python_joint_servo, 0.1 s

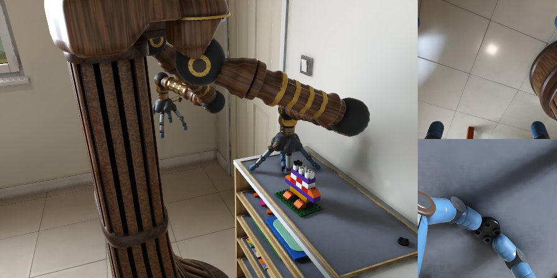R joints 24 68 -109 100 64 -77 18, 561 16 10, 0 0 -100, 44 90 0, 26, tips 0 -23 163, 143 0 161, 0 23 163, -141 0 162. L joints 10 44 92 104 -44 -99 38, 250 731 14, 0 0 -100, 86 -50 0, 195, tips 0 110 179, 110 0 179, 0 -110 179, -110 0 179. Torso joints 413. Base. Camera -238 -1031 767, 36 83 -42, 91 -41 -4
right.servo_j([0.427, 1.179, -1.901, 1.746, 1.113, -1.341, 0.320])
right.gripper.move(0.026)
right.move_thumb(0.000, -0.023, 0.163)
right.move_index(0.143, 0.000, 0.161)
right.move_middle(0.000, 0.023, 0.163)
right.move_ring(-0.141, 0.000, 0.162)
left.servo_j([0.181, 0.759, 1.609, 1.821, -0.772, -1.728, 0.660])
left.gripper.move(0.195)
left.move_thumb(0.000, 0.110, 0.179)
left.move_index(0.110, 0.000, 0.179)
left.move_middle(0.000, -0.110, 0.179)
left.move_ring(-0.110, 0.000, 0.179)
torso.move(0.413)
base.move(0.000, 0.000, 0.000)

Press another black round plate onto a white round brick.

right.servo_j([0.426, 1.178, -1.901, 1.744, 1.113, -1.341, 0.320])
right.gripper.move(0.024)
right.move_thumb(0.000, -0.023, 0.162)
right.move_index(0.146, 0.000, 0.159)
right.move_middle(0.000, 0.021, 0.161)
right.move_ring(-0.146, 0.000, 0.157)
